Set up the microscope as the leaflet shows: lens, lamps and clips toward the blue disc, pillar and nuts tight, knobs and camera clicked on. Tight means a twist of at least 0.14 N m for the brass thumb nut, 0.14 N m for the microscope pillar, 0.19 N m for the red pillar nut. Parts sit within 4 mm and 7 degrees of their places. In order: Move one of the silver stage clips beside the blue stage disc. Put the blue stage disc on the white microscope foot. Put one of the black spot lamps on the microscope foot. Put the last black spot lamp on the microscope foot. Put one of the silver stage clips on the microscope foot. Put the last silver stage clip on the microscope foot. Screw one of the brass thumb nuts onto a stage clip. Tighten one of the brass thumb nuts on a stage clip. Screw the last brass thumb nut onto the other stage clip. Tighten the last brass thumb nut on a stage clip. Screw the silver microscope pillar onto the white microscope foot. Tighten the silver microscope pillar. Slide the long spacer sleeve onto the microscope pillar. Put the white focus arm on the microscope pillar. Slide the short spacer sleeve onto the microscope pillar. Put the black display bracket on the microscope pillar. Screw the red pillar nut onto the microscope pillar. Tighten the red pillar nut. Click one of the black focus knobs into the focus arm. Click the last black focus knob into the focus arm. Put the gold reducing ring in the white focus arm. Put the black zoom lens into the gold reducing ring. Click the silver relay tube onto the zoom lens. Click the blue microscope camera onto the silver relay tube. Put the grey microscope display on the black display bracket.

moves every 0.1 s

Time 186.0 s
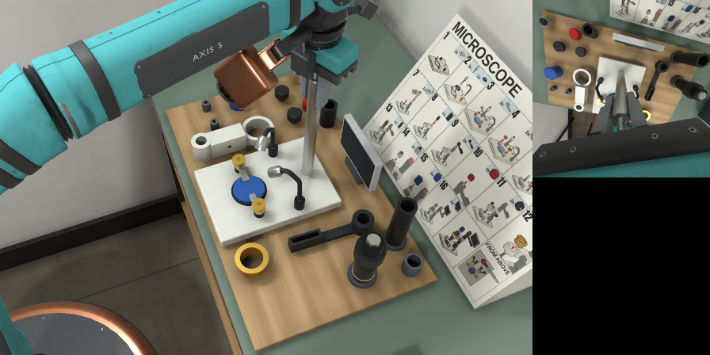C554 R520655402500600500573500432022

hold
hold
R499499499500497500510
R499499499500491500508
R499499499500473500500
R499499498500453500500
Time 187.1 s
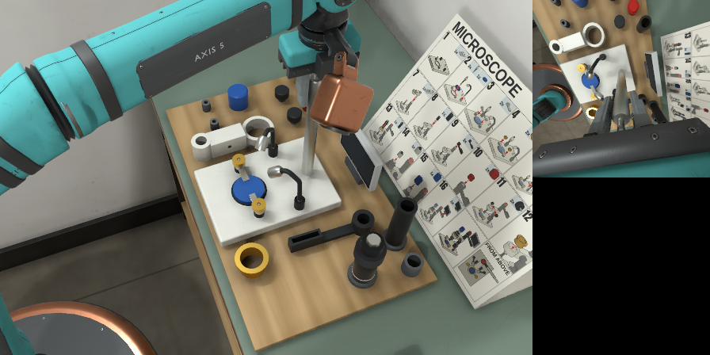C554 R521655402499600500595501531030

R499499499500434499500
R499498499500434499500
R499498499500434499500
R499498498500434499500
R499499498500434500500
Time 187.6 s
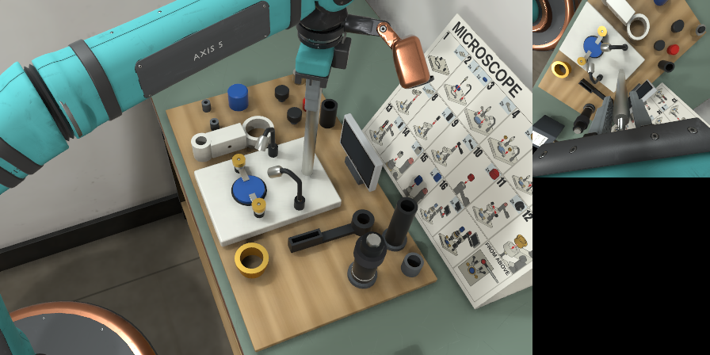C554 R520655402500600500525500597030

R499499499500434500500
R499499499501433500500
R499498499501433500500
R499498498501434500500
R499498499500434500500
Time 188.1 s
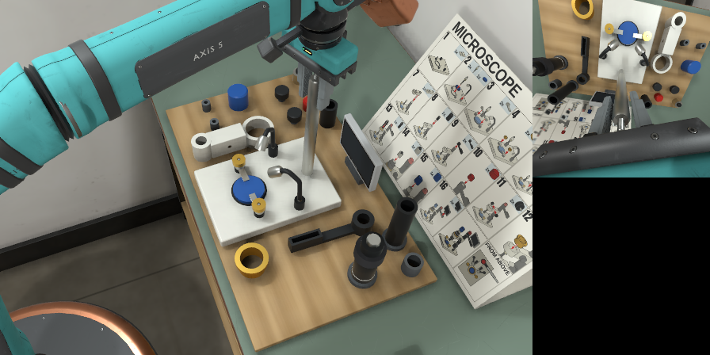C554 R520655402500600500431500573030

R499499499500434500500
R499499499500434500500
R499499499501434500500
R499498498501434500500
R499498498500433501500
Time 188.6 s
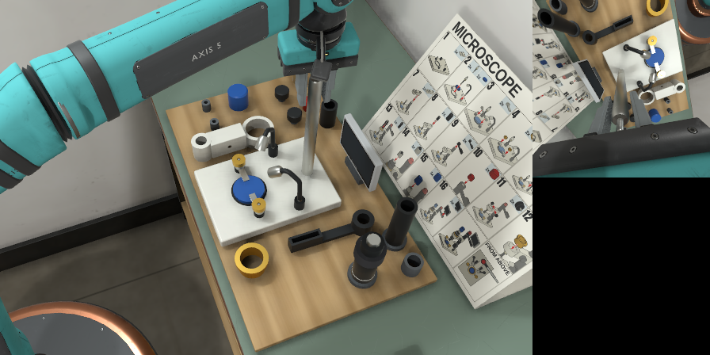C554 R520655402501600500404501471030

R499498499500434501500
R500499499500434500500
R500499499500434500500
R499499499500433500500
R499498499499434500500
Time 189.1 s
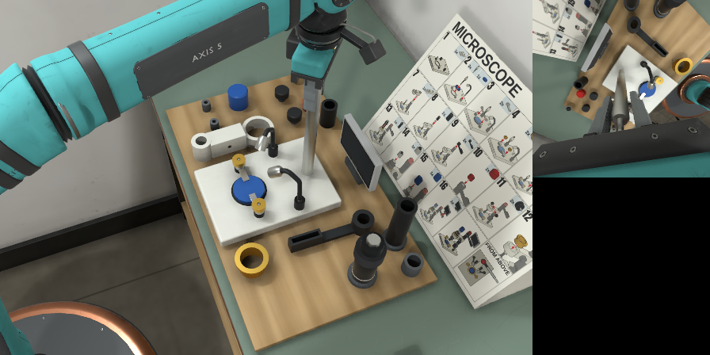C554 R520655402500600501464501407030

R499499499499450500500
R499498499499472500484
R499499499500491500500
R499499499500502500500
R499499499500520500500
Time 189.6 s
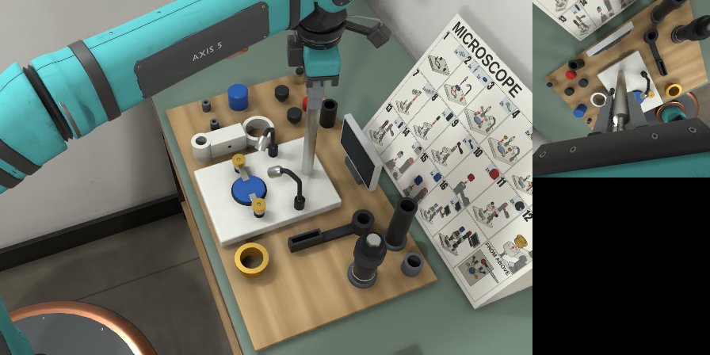C554 R520655402500600500507500400021

R499499499500541500500
R499499498500557500500
R499499498501564500500
R499499498501566500500
R499499498501567500500
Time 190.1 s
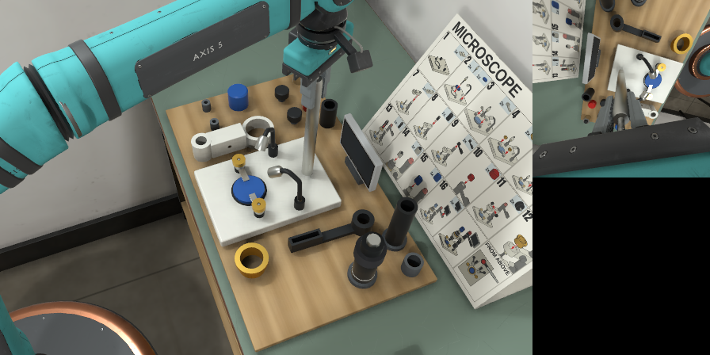C554 R520655402500600500427500431022

R499499498501567500500
R499499498501566500500
R499499498501566500500
R499499498501566500500
R499499498500567500500
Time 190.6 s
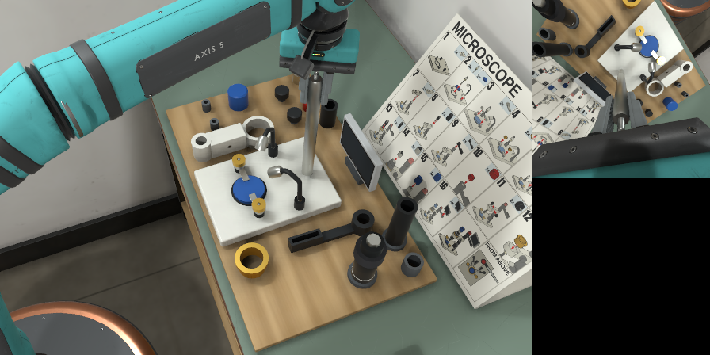C554 R521655403500600500403500525022

R498499498500567500500
R498499498500567499500
R498499498500566499500
R498499498500566500500
R498499498500566500500
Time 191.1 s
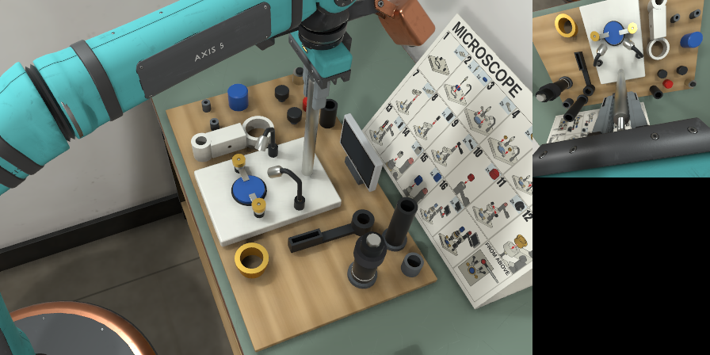C554 R521655402500600500469500595022

R498499498500567500500
R498499498500567500500
R498499499500567500500
R498499499500566500500
R498499499500566500500
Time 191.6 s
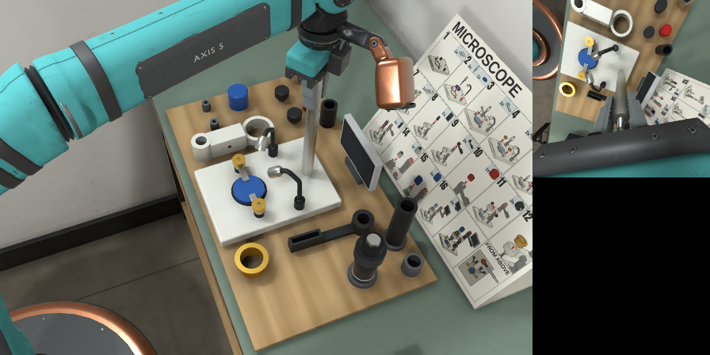C554 R521655402500600500564500576022

R499499499500566500500
R499499499500567500500
R499499499500567500500
R499499499500567500500
R499499499500566500500
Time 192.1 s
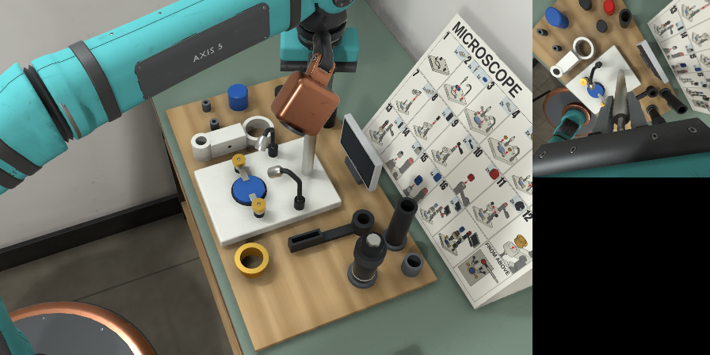C554 R521655402500600500599500486022

R499499499500566500500
R499499499500556500500
R499499499500536500500
hold
hold
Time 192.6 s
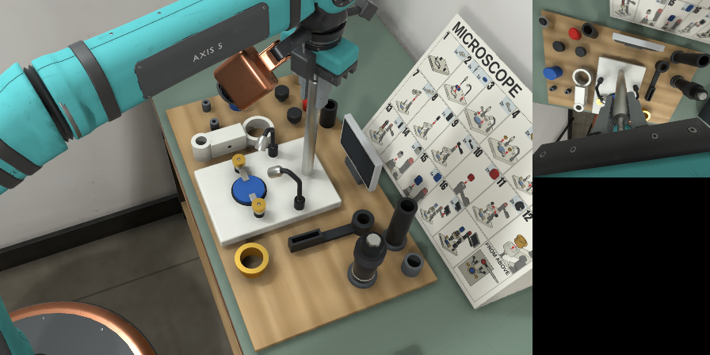C554 R520655402500600500573500431022

hold
hold
R499499499500497500510
R499499499500491500508
R499499499500472500500
R499498498500453500500
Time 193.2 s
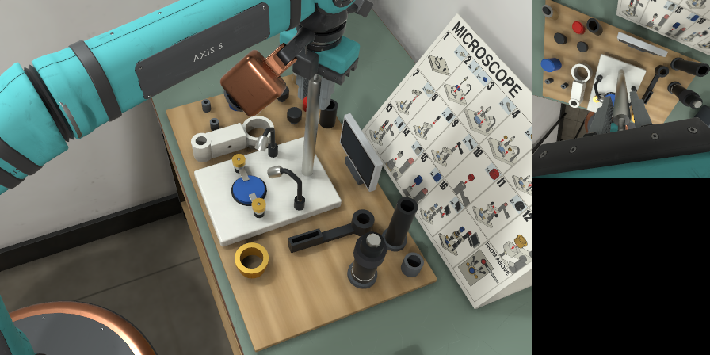C554 R520655403500600500585500447030

R499498498500440500500
R499498499500435500500
R499498499500434500500
R499499499500433499500
R499499499500434499500
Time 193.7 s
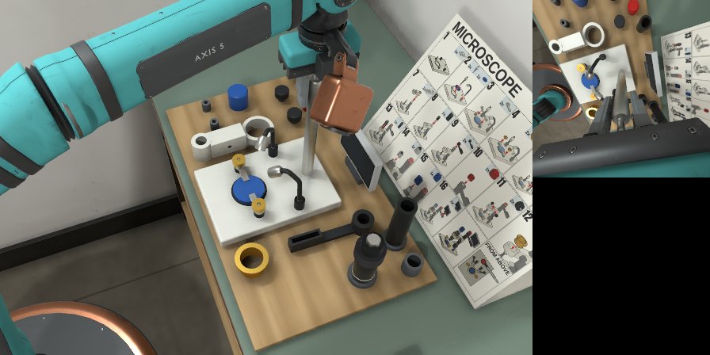C554 R521655402500600500591500541030

R499499499500434499500
R499498499500434499500
R499498499500433499500
R499498498500433500500
R499499498500434500500
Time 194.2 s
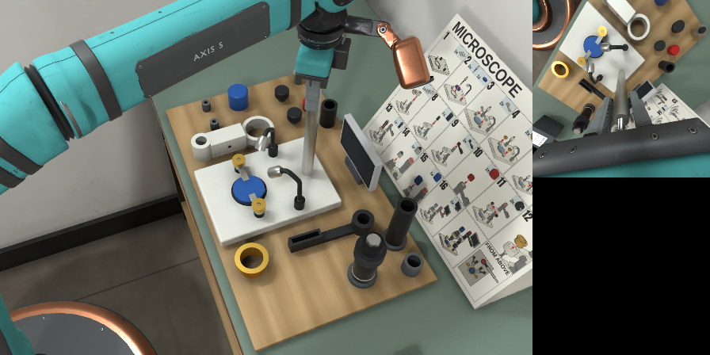C554 R520655402500600499514501599030

R499499499501434500500
R499499499501434500500
R499498499501434500500
R499498499501434500500
R499498499501434500500
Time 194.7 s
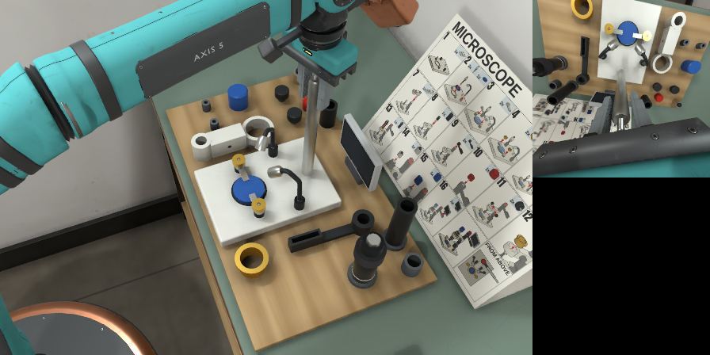C554 R520655402500600500424500565030

R499499499500434500500
R499499498500434500500
R499499499500433500500
R499498498501433500500
R499498499501434500500
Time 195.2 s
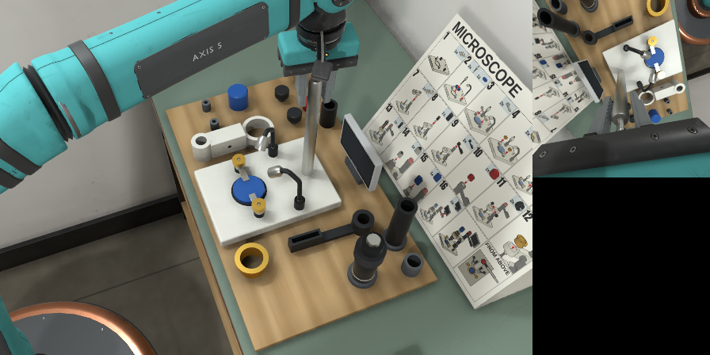C554 R520655402500600500404500471030

R499498499500434500500
R499499499500434500500
R499499499499434500500
R499499498499434501500
R499498499499434501500
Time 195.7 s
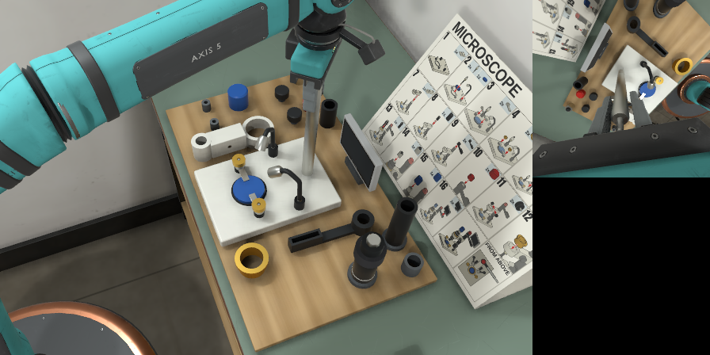C554 R520655402501600500463500407030

R500498499500449501500
R500498499500471500484
R499499499500491500500
R499499499500502500500
R499499499500521500500
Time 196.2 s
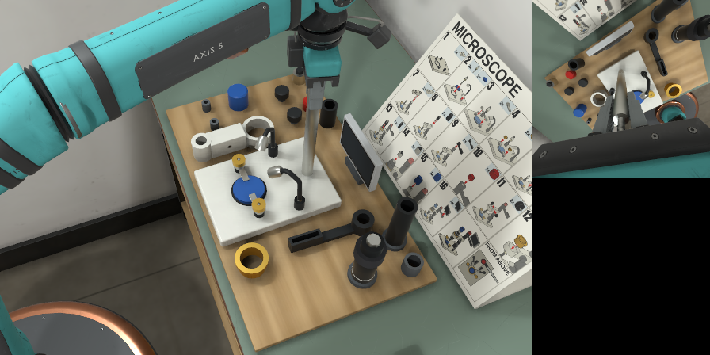C554 R520655402500600500505500400022

R499499499500542500500
R499499498500559500490
R499499498500566500500
R499499498500568500500
R499499498500569500500
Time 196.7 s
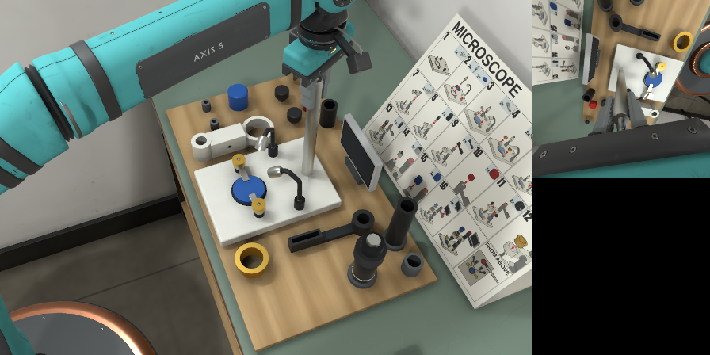C554 R521655402500600500433500426022

R499499498500569500500
R499499498500569500500
R499499498500569500500
R499499498500569500500
R498499498500568500500
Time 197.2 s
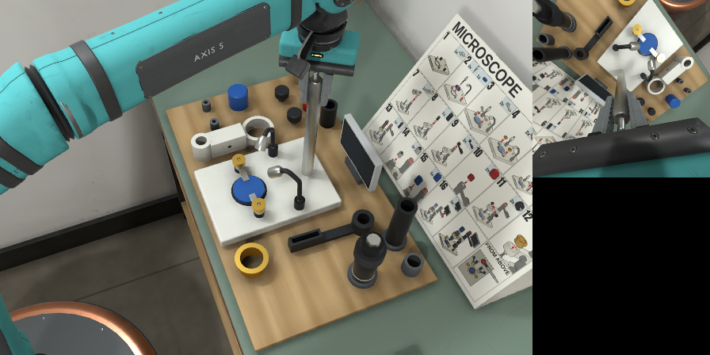C554 R521655402500600500405500531022

R498499499500568500500
R498499499500568500500
R499499498500569500500
R499499498500569500500
R499499498500569500500
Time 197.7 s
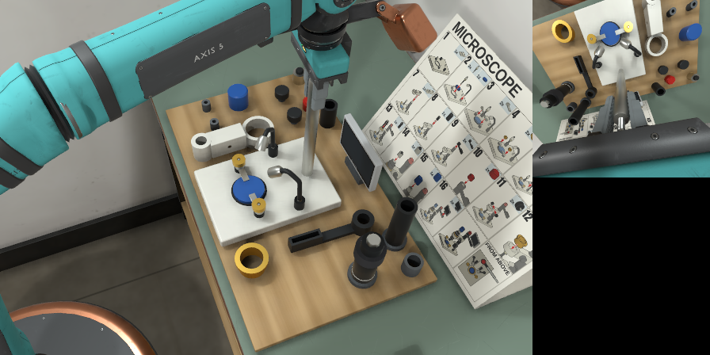C554 R521655402500600500479500598022

R498499499500569500500
R498499499500569500500
R498499499500569500500
R499499499500569500500
R499499498500570500500
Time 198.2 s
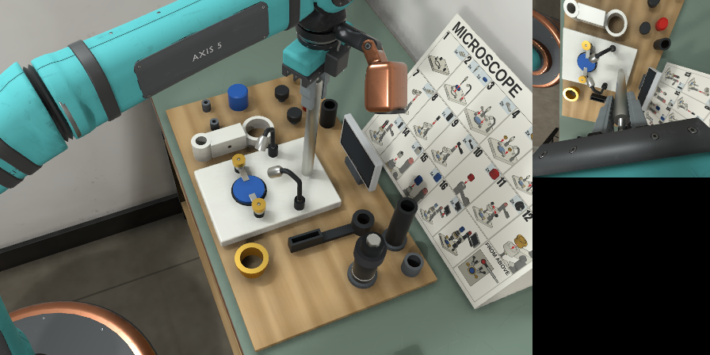C554 R520655403501600499573500569022

R499499498501570500500
R499499498501570500500
R499499498501569500500
R499499499501569500500
R499499499501557500500
